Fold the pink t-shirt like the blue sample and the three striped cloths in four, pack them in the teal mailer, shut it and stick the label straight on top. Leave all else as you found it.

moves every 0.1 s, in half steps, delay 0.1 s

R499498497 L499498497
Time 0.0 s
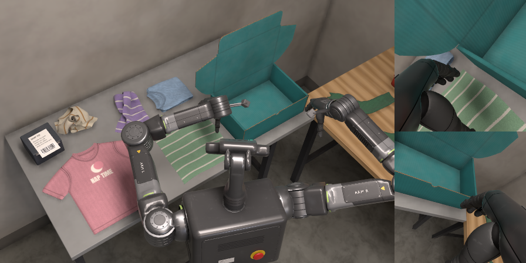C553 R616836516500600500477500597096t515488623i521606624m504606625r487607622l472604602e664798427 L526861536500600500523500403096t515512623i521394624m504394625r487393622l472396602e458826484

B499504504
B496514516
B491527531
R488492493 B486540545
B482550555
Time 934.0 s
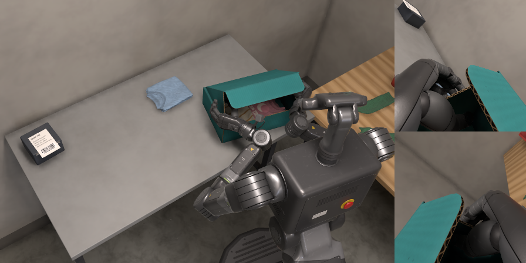C553 R605847576456501590590497544000t514540624i520552625m504553625r488552622l473552609e674874506 L533847545476501597597504524038t515479624i520423624m504430625r487429622l471430610e523878451

Li501504501l501495499
Lt500499500i500504501m500499500
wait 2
Rt500524490m500497499l500499500
hold
L498500504
Rt500524489l502498499
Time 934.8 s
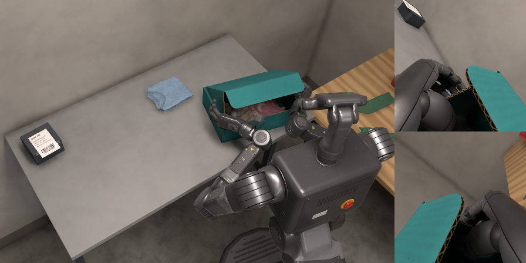C553 R605847576456501590590497544000t514540624i520552625m504553625r488552621l472551609e674874506 L533847545476501597597504524037t515479624i521427625m504427625r487427622l472425609e523878451

hold
hold
Rl500499500 L500500496t500503500i500497500m500497500r500497500l500497500
L501500492t500509500i500492500m500491500r500491500l500492500
L503498482498500499500t500514500i500487500m500486500r500486500l500487500
L506496474498498499500t500517500i500484500m500484500r500484500l500485499
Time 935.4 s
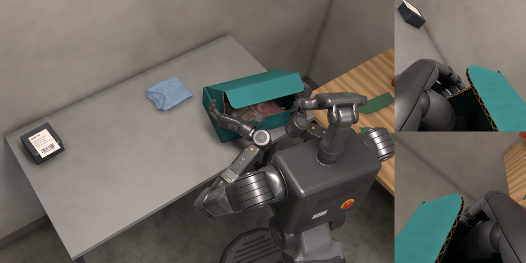C553 R605847576456501590590497544000t514540624i520552625m504553625r488552621l473551609e674874506 L533847544476502597597504524053t515487624i521419625m504418625r487418622l472416609e523878450

L506496464498496499500t500515500i500485500m500486500r500485499l500488497e520516473
L505498457498496499500m500491500e523518466
L502496447498494499500e522520457
L498494441500492500500l500498499e525520450
L483494448l500499500e510514450
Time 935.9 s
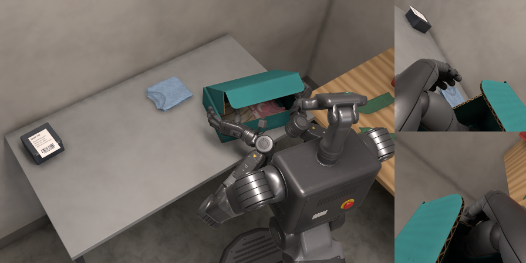C553 R605847576456501590590497544000t514540624i520552625m504553625r488552621l473551609e674874506 L534846532472503596596503528083t515502624i521404625m504404626r487404621l472404606e527882441

L463492459500500500500l500499500
Ri499483492r500497498l499499500 L440490473498504499500
L431488485494508498500
L438484503493512497500
L451478519492516499500e443474496
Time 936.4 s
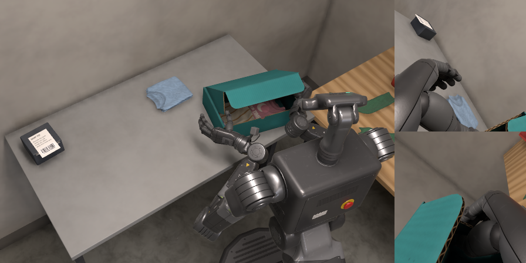C553 R605847576456501590590497544000t514540624i521552625m504553625r488552621l472550609e674874506 L521844526477507597597503523083t515502624i521404625m504404626r487404621l472403606e518880431

L456470540490520498500e440468514
L456464555486524498500e437462526
L456458564484530498500e433454531
L459454563481532499500e429448531
L468456552480532501500
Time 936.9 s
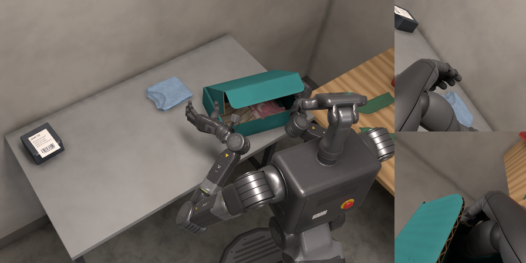C553 R605847576456501590590497544000t514539624i521552625m504553625r488552621l472550609e674874506 L513837538495516599600503504083t515502624i521404625m504404626r487404621l472403606e502870437

L477460540480530502500
L489464532480528502500
L496464531480528502500
Rt501524489r500498499 L503464529479526504500
L506468528478526506500
